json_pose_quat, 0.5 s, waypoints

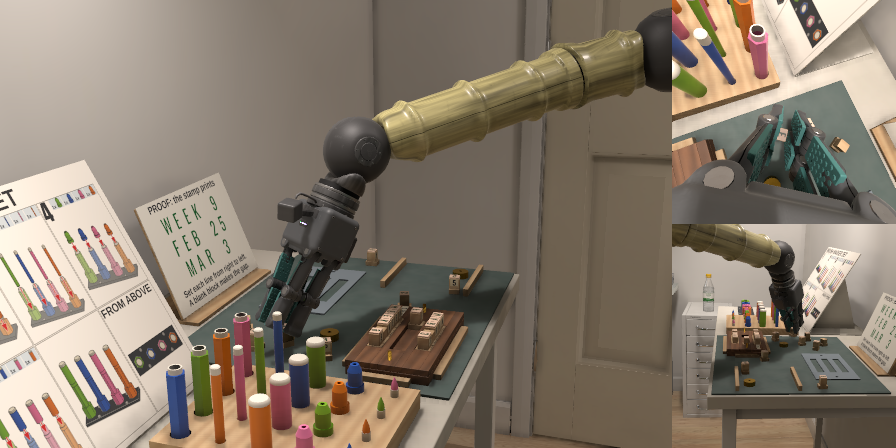R 672 270 838, -4 52 -86, 100 5 -1, 14. Camera -220 688 1236, 84 -47 -27, -49 -87 -3
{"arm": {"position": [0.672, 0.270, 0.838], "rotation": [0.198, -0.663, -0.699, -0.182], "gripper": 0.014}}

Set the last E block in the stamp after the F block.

{"arm": {"position": [0.667, 0.248, 0.881], "rotation": [0.155, -0.786, -0.559, -0.215], "gripper": 0.012}}
